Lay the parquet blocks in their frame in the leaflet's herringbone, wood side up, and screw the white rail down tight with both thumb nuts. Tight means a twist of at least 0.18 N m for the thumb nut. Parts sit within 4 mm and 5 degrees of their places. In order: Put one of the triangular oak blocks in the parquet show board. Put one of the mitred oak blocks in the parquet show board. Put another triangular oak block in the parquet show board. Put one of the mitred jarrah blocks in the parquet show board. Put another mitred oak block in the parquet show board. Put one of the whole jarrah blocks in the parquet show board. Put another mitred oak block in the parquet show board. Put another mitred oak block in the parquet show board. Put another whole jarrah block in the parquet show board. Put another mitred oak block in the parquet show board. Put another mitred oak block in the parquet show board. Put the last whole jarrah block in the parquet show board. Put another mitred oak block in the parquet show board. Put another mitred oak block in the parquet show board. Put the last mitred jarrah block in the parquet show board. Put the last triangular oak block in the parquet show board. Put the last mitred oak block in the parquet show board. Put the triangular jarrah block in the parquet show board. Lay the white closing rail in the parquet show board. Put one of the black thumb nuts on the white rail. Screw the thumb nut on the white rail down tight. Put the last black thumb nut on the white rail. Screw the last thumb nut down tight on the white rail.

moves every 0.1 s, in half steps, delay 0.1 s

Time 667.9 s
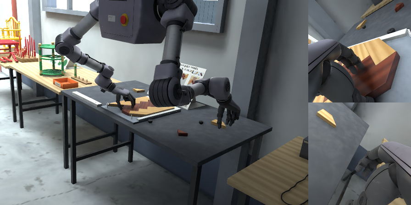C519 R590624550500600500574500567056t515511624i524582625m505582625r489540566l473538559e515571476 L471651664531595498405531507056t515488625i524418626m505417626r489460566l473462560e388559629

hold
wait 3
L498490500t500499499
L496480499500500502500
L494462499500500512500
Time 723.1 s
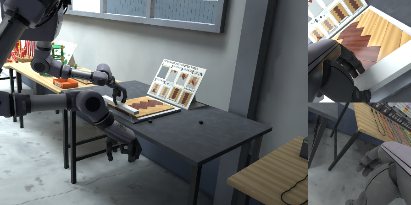C519 R483625459500600500598500521056t515511624i524582625m505582625r489540566l473538559e381571433 L461641652501600501426502433031t515476624i522431625m505430625r488458556l472461551e365580609

hold
hold
L502508498
L502516498
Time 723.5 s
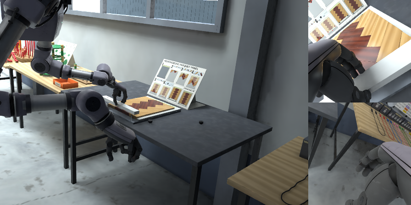C519 R483624459500600500598500521056t515511624i524582625m505582625r489540566l473538559e381571433 L461641651501600501426502433031t515476624i522431625m505430625r488458556l472461551e365580608

L502518498
L500514500
L500510500
L500510500
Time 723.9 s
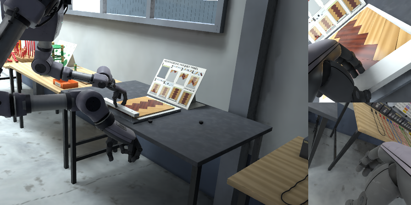C519 R483624459500600500598500521056t515511624i524582625m505582625r489540566l473538559e381571433 L461645651501600501426502433031t515476624i522431625m505430625r488458556l472461551e367581607

L500514500
L500516500498500502500
L500514502497500504500
L500512502497500504500
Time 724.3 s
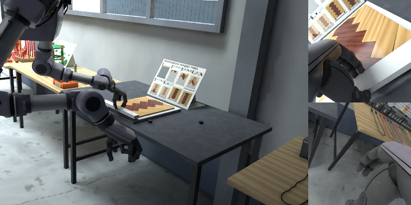C519 R483624459500600500598500521056t515511624i524582625m505582625r489540566l473538559e381571433 L461648651500600500426500433031t515476624i522431625m505430625r488458556l472461551e368582606

L500510500
L500506500t501487497i499508498m500506498r500499500l500499500
Lt500496499i500503499m500502499
L500500500t500501500i500499500m500499500r500501500l500501500
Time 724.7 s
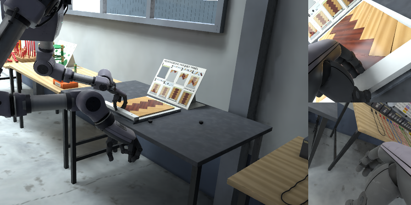C519 R483624459500600500598500521056t515511624i524582625m505582625r489540566l473538559e381571433 L461649651499600499426498433032t515477624i523430625m505430625r488457556l472460551e369582606

Lr500501500l500501500
Li500499500m500499500
Lt500501500i500499500m500499500
Lt500505500i501495500m500495500r500501504l500501504
